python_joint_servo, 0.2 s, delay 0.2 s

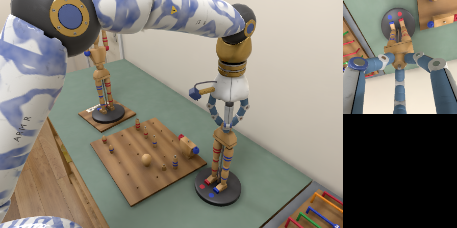R joints -14 34 -15 74 9 69 -46, 613 45 249, 7 1 -100, 71 70 6, 20, tips 0 -19 145, 14 9 146, -17 10 145. Torso joints 590. Base. Camera 204 -283 624, 48 67 -56, 81 -59 -1
arm.servo_j([-0.238, 0.598, -0.256, 1.283, 0.163, 1.207, -0.799])
arm.gripper.move(0.020)
arm.move_thumb(0.000, -0.019, 0.145)
arm.move_index(0.014, 0.009, 0.146)
arm.move_middle(-0.017, 0.010, 0.145)
torso.move(0.590)
base.move(0.000, 0.000, 0.000)

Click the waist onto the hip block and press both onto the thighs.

arm.servo_j([-0.235, 0.588, -0.255, 1.239, 0.159, 1.261, -0.793])
arm.gripper.move(0.006)
arm.move_thumb(0.000, -0.001, 0.136)
arm.move_index(-0.010, -0.006, 0.130)
arm.move_middle(0.007, -0.003, 0.130)
